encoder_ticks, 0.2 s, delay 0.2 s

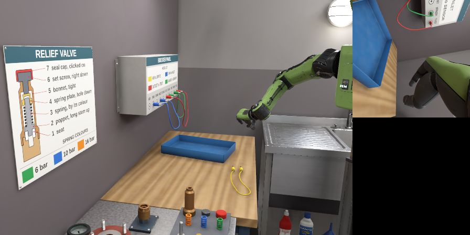R joints -40 71 120 -111 83, 212 -571 189, -50 -56 -66, 51 -81 30, 14, tips 15 27 124, 15 67 125, 7 43 74, -10 40 66. Torso joints 847. Base. Camera 1149 879 599, -33 -92 -22, -94 34 1
1589,2855,3417,784,2988,14,15,27,124,15,67,125,7,43,74,-10,40,66,847,0,0,2048

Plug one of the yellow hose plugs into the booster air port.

1600,2850,3415,782,2976,13,15,27,124,15,67,125,6,44,74,-10,40,66,847,0,0,2159
